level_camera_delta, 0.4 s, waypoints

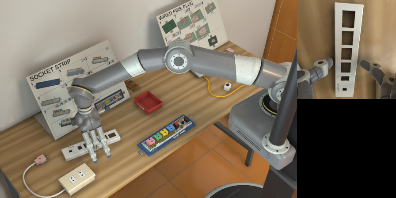R -250 1280 1111, 3 100 -5, 47 -5 -88, 64, tips 0 -44 176, 30 123 159, 0 43 178, -30 124 157. Base. Camera 1318, 0 68 73, 100 0 0

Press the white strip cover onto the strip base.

R499513500500500500488t500507500i500503497m500493500r500500500
